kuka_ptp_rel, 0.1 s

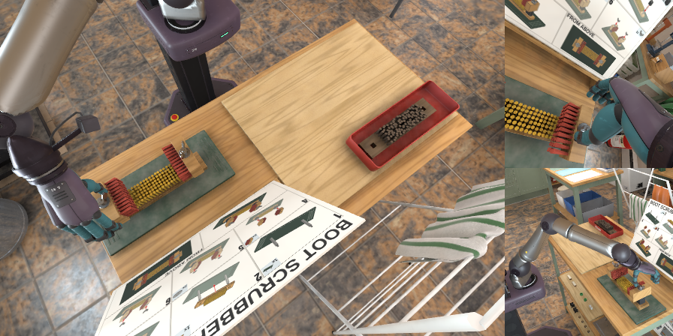R joints 39 43 -21 61 49 57 -64, 543 -445 136, 0 0 -100, 99 -14 0, 72, tips 14 2 124, 21 88 125, 4 89 125, -12 89 122, -27 90 109. Torso joints 607. Base. Camera 783 -242 660, -26 19 -95, 57 82 1

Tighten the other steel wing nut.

PTP_REL {A1 1.13, A2 0.34, A3 0.93, A4 -0.79, A5 0.13, A6 1.75, A7 -2.48}
GRIP(64.8)
SET_thumb({thumb_x -1.2, thumb_y 0.1, thumb_z 0.2})
SET_index({index_x 0.0, index_y -2.5, index_z 0.0})
SET_middle({middle_x 0.0, middle_y -2.5, middle_z 0.0})
SET_ring({ring_x 0.0, ring_y -2.6, ring_z 0.0})
SET_little({little_x 0.0, little_y -2.4, little_z 0.0})
